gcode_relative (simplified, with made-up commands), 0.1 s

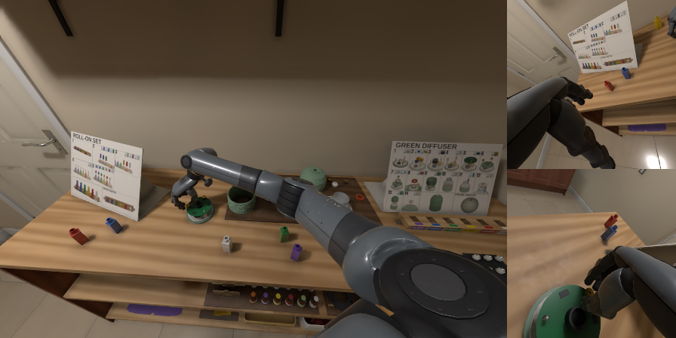R 660 7 66, 0 -1 -100, 13 99 -1, 18, tips 17 30 123, 25 64 125, 6 65 124, -13 40 66. L 427 428 291, 0 1 -100, -100 0 0, 96, tips 17 13 122, 29 -106 123, 6 -107 125, -18 -107 121. Base. Head -25 38. Camera 128 -36 612, 71 -34 -62, -43 -90 0

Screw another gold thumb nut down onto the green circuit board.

T1 G91 G1 X0.2 Y0.0 Z-0.6 A0.2 B-0.2 C5.0 S18.9
